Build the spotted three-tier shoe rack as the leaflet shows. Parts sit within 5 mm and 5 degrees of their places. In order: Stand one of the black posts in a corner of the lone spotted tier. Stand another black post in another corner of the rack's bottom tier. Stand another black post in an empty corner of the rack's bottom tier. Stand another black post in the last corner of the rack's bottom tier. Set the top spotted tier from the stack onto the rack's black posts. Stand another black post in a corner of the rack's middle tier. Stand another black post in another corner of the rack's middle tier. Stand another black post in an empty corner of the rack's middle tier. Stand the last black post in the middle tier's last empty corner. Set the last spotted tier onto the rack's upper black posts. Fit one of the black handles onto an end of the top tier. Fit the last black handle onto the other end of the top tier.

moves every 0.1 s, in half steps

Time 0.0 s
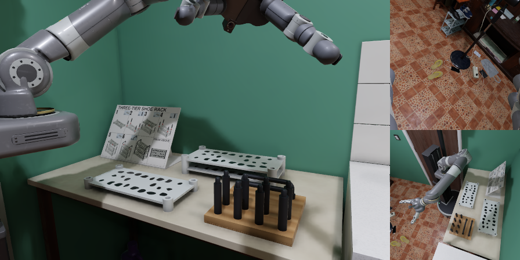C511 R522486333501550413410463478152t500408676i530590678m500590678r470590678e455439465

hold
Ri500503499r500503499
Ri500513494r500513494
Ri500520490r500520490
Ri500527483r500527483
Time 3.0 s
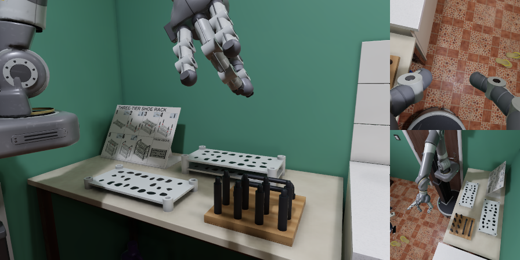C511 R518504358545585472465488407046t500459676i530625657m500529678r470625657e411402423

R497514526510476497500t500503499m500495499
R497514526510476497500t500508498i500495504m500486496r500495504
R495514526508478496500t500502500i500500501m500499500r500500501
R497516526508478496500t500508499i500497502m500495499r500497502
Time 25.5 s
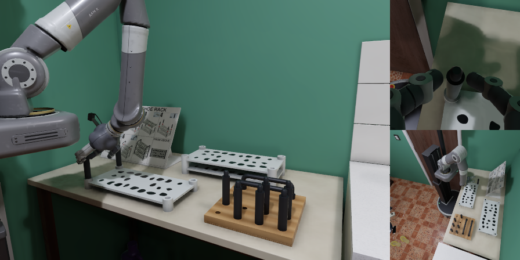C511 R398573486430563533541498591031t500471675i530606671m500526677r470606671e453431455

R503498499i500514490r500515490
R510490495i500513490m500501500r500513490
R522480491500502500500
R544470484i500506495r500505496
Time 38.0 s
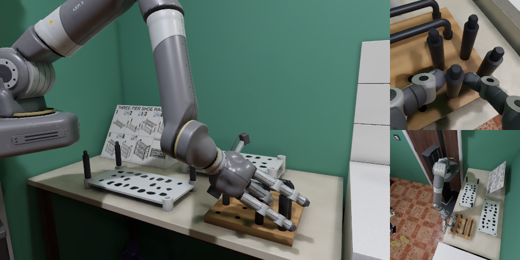C511 R540578408565564540552500415022t500476675i530623658m500521677r470621660e471443413

R500500500t500507498i500499501m500491498r500502498
Rt500514495i500494505m500479492r500499501
Rt500520492i500493506m500472487r500496504
Ri500492506r500493505
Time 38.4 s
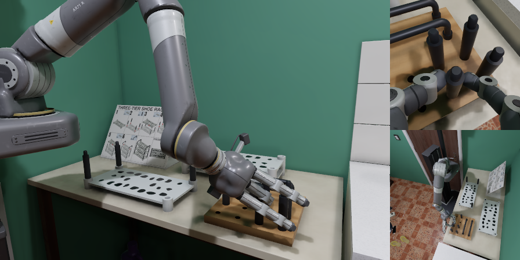C511 R540578408565564540552499415016t500478675i530620661m500518677r470618663e471443413

R500498500t500519493i500492506m500472487r500493506
R500490500t500518493i500492506r500492505
R500480500i500492505r500492505
R500470500i500492505m500473488r500497502
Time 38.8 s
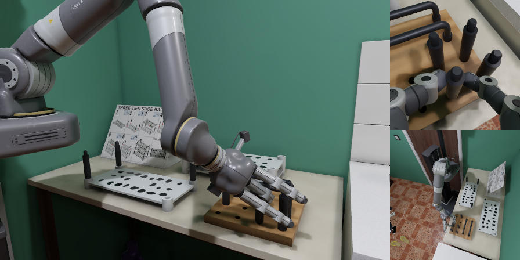C511 R540575408566564540552499415016t500479675i530610668m500519677r470605672e470441414

R496466501t500517493i500492505r500503498
R482470508500494500500i500492505
R466478518500488500500i500492504m500474488
R443484528502480501500i500493504
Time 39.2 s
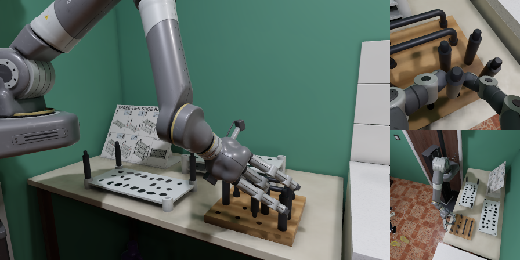C511 R536569410564565542556499417016t500479675i530600674m500519677r470605672e465435414

R423488538502470501500t500516494i500494503r500503498e478476479
R412492543500466500500e480480478
R412496545500464500500e483484481
R414498545502462501500
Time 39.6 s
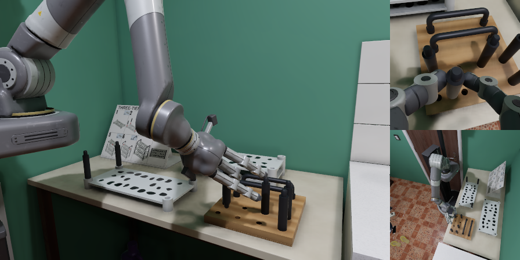C511 R518567420552565556574499433016t500479675i530595676m500519677r470605672e461430410

R416496540502462501500
R414494539501462503500
R415492542501462503500
R412490543500462500500
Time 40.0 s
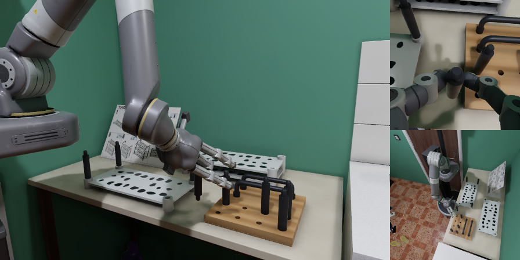C511 R498566429534565568590499456016t500479675i530595676m500519677r470605672e457427409

R412492543500464500500
R421494537502470501500
R433500531501476503500
R456508522501482503500
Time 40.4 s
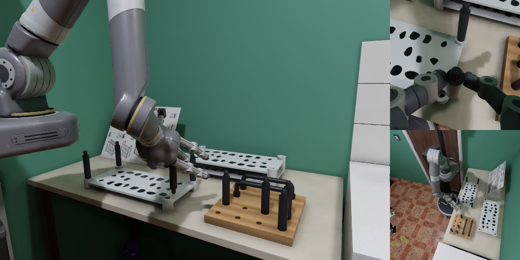C511 R481564438518565574597499477016t500479675i530595676m500519677r470605672e454425409

R474512514500488500500
R487508506
hold
hold
